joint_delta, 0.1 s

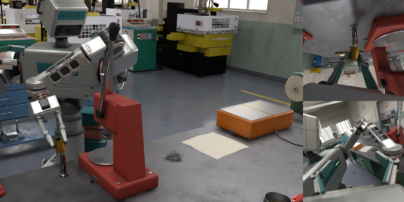R joints 61 23 -12 121 -86 93 -34, 377 -61 1236, -30 95 -10, 94 28 -19, 144. L joints 132 12 -131 102 -140 104 -100, 677 227 993, 60 56 -57, -53 81 24, 32. Torso joints 220. Camera 1763 729 1493, -95 -15 -28, -16 99 3

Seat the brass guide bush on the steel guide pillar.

R499500500500500500499501 L495499499496497497503468
